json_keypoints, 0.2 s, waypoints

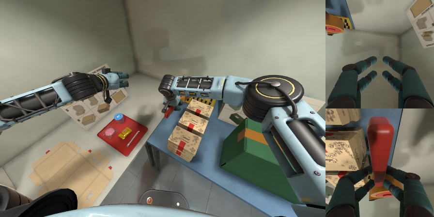R 577 -13 190, 36 -16 -92, 41 91 0, 16, tips 19 -18 129, 19 14 128, -19 14 129, -19 -18 129. L 566 245 370, 89 -16 -42, 17 98 0, 12, tips 19 14 131, 19 -14 131, -19 -14 131, -19 14 131. Base. Head 6 49. Camera 133 10 668, 65 6 -75, 10 -100 0
{"right": {"points": [533.8, 7.0, 300.0, 569.3, -29.1, 189.7, 584.1, 3.7, 189.6], "thumb": [18.5, -18.1, 128.7], "index": [18.6, 14.1, 127.9], "middle": [-18.6, 14.3, 128.5], "ring": [-18.6, -17.9, 129.5]}, "left": {"points": [458.7, 263.7, 421.0, 568.5, 260.5, 370.2, 563.0, 229.4, 370.2], "thumb": [19.0, 14.0, 131.1], "index": [18.6, -13.8, 131.0], "middle": [-18.6, -13.8, 130.6], "ring": [-18.6, 13.9, 130.9]}, "base": [0.0, 0.0, 0.000], "head": [0.098, 0.851]}

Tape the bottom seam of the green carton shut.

{"right": {"points": [536.4, 7.9, 244.9, 575.6, -20.5, 134.6, 584.1, -1.4, 134.8], "thumb": [18.6, -6.1, 124.6], "index": [19.6, -8.7, 115.1], "middle": [-17.6, -7.9, 115.8], "ring": [-17.6, 10.4, 114.5]}, "left": {"points": [458.5, 263.6, 421.0, 568.4, 260.5, 370.4, 562.9, 229.1, 370.3], "thumb": [19.0, 14.2, 131.2], "index": [18.6, -13.5, 131.1], "middle": [-18.6, -14.1, 130.8], "ring": [-18.6, 13.7, 130.8]}, "head": [0.101, 0.851]}
